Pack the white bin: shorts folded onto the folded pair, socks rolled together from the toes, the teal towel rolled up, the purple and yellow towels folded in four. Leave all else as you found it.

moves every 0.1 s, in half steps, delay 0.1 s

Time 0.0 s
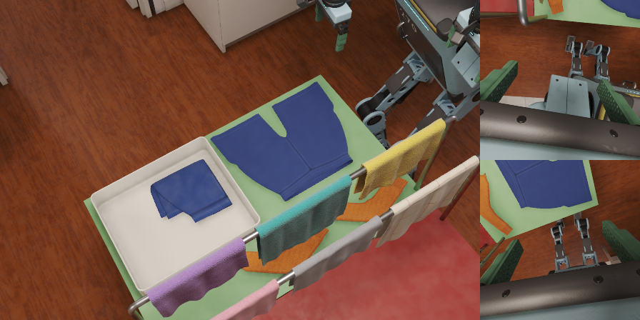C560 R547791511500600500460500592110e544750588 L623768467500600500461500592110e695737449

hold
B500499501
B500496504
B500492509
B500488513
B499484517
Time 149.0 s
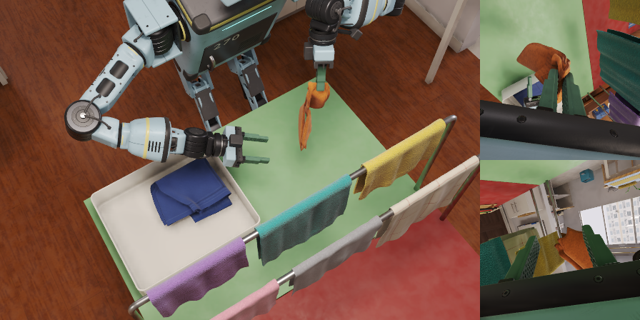C560 R504846452596529504497497600059e378805454 L537791466498591458496458409008e588778534

R504498506503500503500 L500508496500526500500
R504502506505498504500 L500510496499526502500
R502502505504498506500 L499510497499524502500
R502498505504498506500 L499510497500524500500
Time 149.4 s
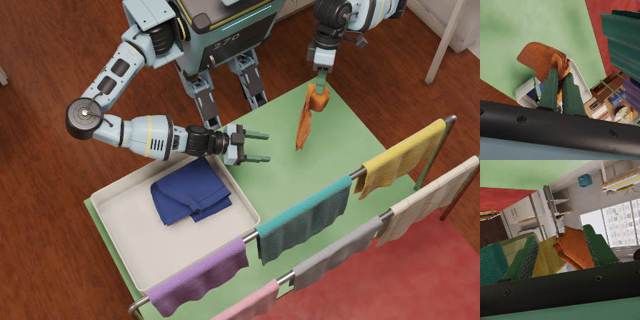C560 R505846454594532505496494600062e380801453 L537793465489591459478458412008e590781535

R503498508504498506500 L500510496500526500500
R504502506504500506500 L500510496500526500500
R504500506502500505500 L499510497500526500500
R503500508502498505500 L499510497500526500500
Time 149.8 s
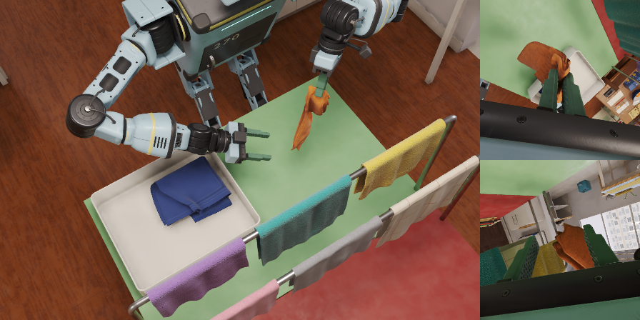C560 R506846455593536507496492600062e383795451 L537795465482591462462458418008e591785535

R501500507505498504500 L501510498500526500500
R501500507505498504500 L499510497500526500500
R501500507504498506500 L499510497500526500500
R504498506504500506500 L499510497500526500500
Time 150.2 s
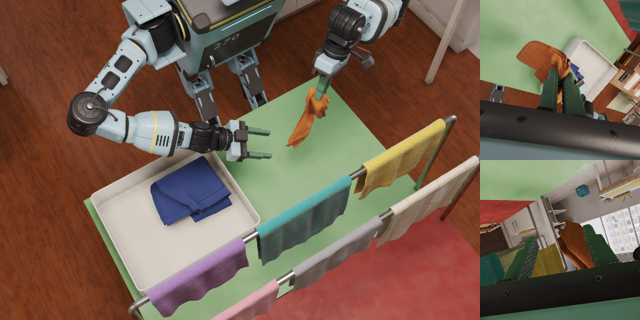C560 R506846457591540509495489599062e385792450 L537797464474591466446458427008e591788535

R504500506504500506500 L501510498500524500500
R503500508504498506500 L501510498500524500500
R501500507502498505500 L499510497501526498500
R501500507502498505500 L499510497501526498500
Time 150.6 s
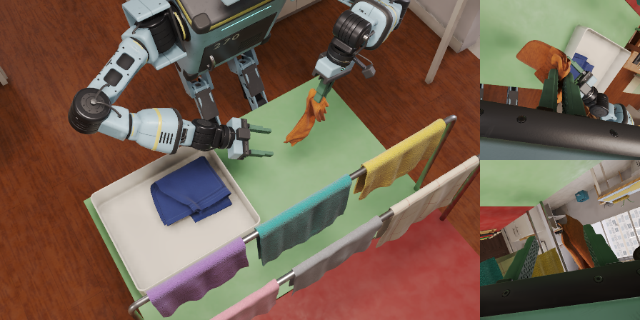C560 R507846459589543511494486599062e388787449 L537799464468591472433458439008e590790534

R503498508505498504500 L501510498500526500500
R504498506505500504500 L501510498500526500500
R504500506504500506500 L501510498500526500500
R503500508504498506503 L501510498500524500500
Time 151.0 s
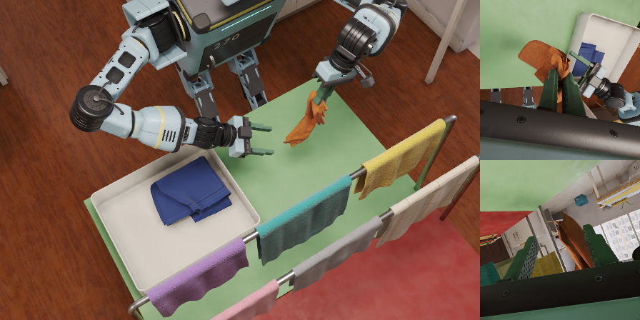C560 R507846460588546513494483598062e391783449 L537801463464591479422458454008e589792532

R501500507504498506500 L501510498500524500500
R501500507504498506500 L501510498500526500500
R502498505 L501508498500520500500
R503500503501500503500 L500506500500514500500
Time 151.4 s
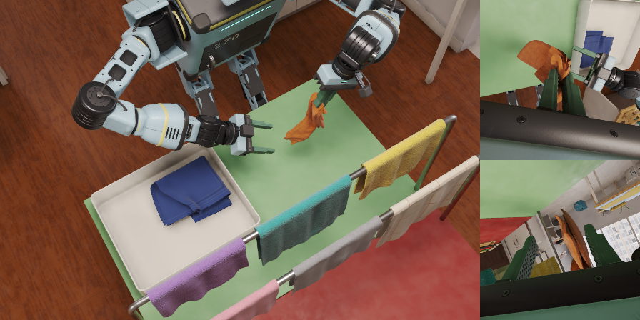C560 R508846462585550516494480598065e393780448 L537804463460591486414458470008e587794530

R501500503 L500502500500508500500
hold
hold
hold
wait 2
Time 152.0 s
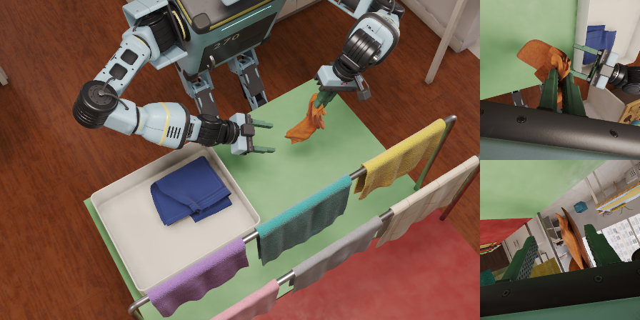C560 R508846462585550516494479598065e395778448 L537804463460591488413458474008e586794530

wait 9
R508502501500498500500
R518506504
R528512506502496501500
R536514507502494501500
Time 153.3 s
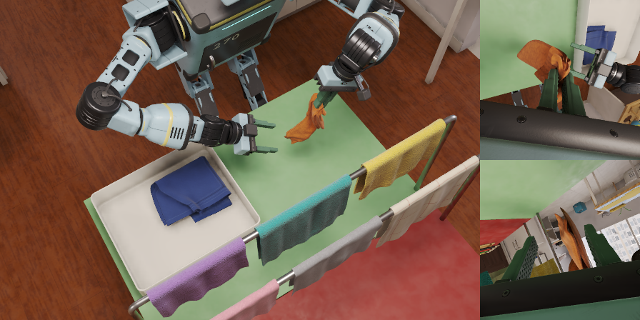C560 R511847463585550517493479598065e397779447 L537804463460591488413458474008e586794530

R539514506500494500500
R539514506
R538514508501496498500
R536514507501494498500
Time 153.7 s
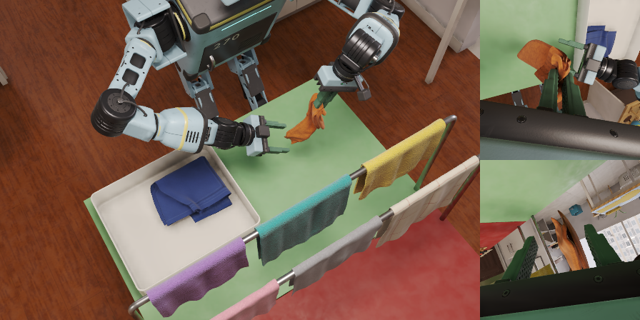C560 R519850465584550521489478597065e406782444 L537804463460591488413458474008e586794530

R528512506500496500500
R522506505500498500500
R512504503500498500500
hold
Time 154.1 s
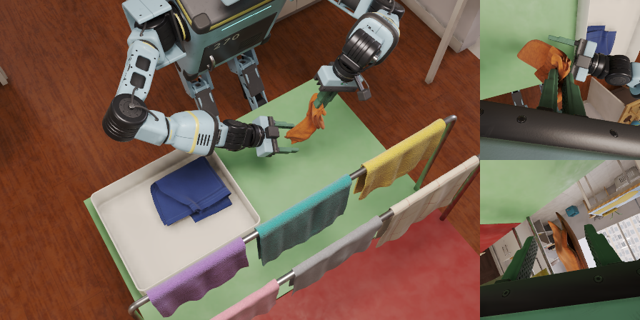C560 R525852466583550524486478596065e412785443 L537804463460591488413458474008e586794530

L500500500
hold
hold
R501498498500500500480
R501498498500500500460
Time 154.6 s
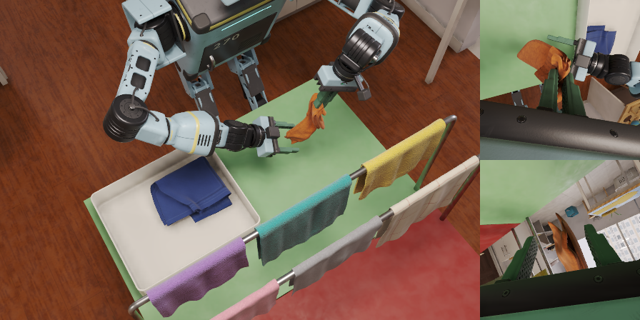C560 R525852466583550524485478596064e413786442 L537804463460591488413458474008e586794530

hold
R502498501500500500467
hold
R500498500
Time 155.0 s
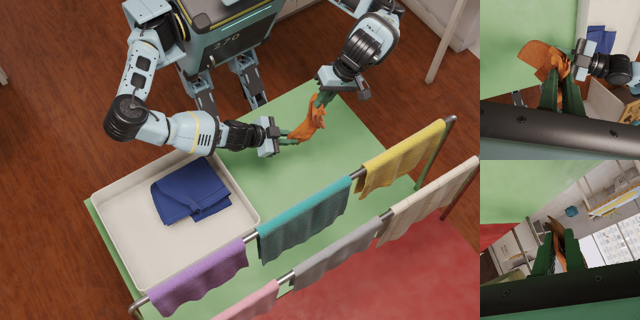C560 R526852466583550524485478596009e413786442 L537804463460591488413458474008e586794530

R500498500500500500495
R500500500500500500495
hold
hold
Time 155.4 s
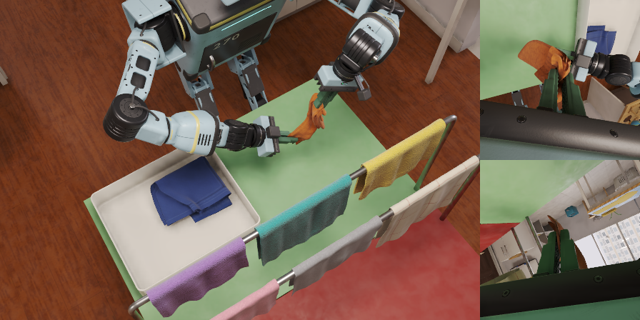C560 R526852466583550524485478596004e413785442 L537804463460591488413458474008e586794530

hold
R500500500500500500490
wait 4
R500500500473484492500 L502506496505490502500
R501500498446468484500 L504514491510478502500
R501500498438462483500 L505516489512476503500e502498501
R500500500438462483500 L505514489510476502500
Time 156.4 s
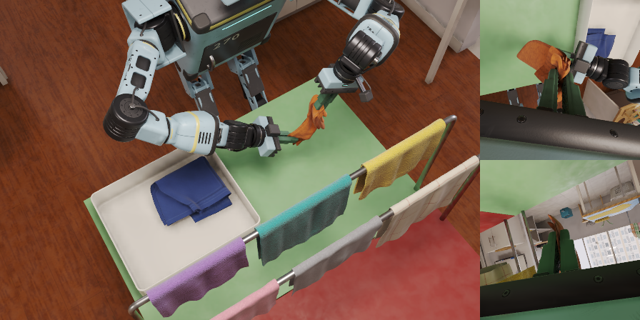C560 R526852466584550524473499596004e413785442 L538806462460591488416458465008e586795529

R499500502438462483500 L504514491510474502500
R500498500438462483500 L501512492512474503500
R500500500438460483500 L502516490512476503500
R501500498438460483500 L502516490509476504500
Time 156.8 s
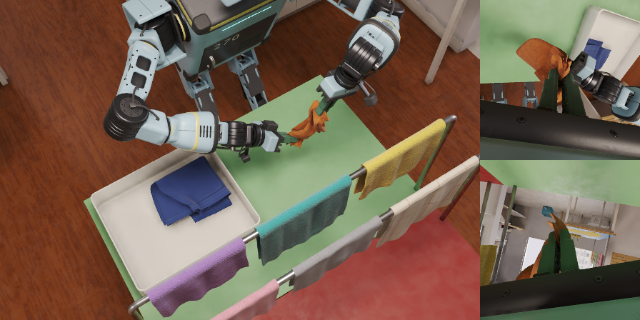C560 R526851466583550524451547574004e413785442 L538809460460591488426460446008e586795529

R499502497438462483500 L501514492509476504500
R500500500438462481500 L501514492512476503500
R501500503438462481500 L501516492512474503500
R500502500438462483500 L500516491510474502500
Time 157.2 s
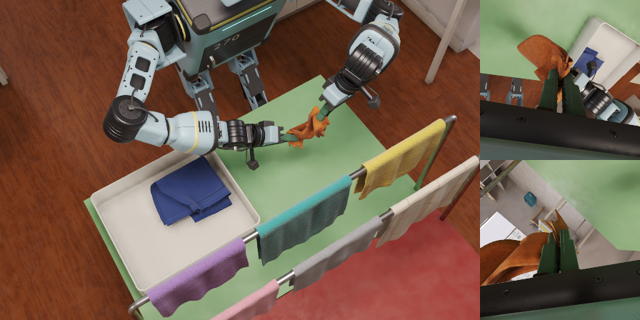C560 R526851466583550524445579526004e412788442 L539812458460591488438464430008e586796529

R502500501438462483500e485534500 L501514494510476502500
R501500503439460484500e474562499 L501514494512476503500
R498500499439460484500e475556502 L499516493511474505500
R498500499438462483500 L499516493509476504500
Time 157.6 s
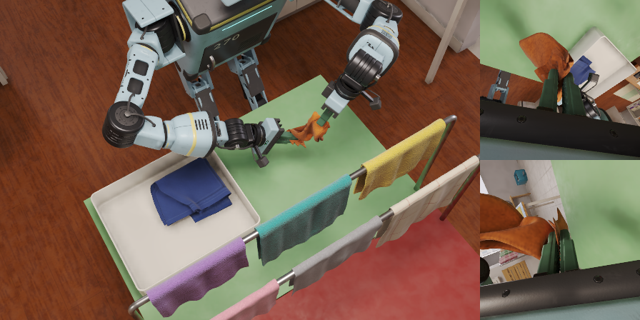C560 R526852466583550524457586471004e409794442 L539815456460591488454469417008e585797528

R500500500437462480500 L502516496510476502500
R501500503438460483500 L500516496512476503500
R500500500438460483500 L498516495512474503500
R500500500438462483500e503496499 L498516495510474502500
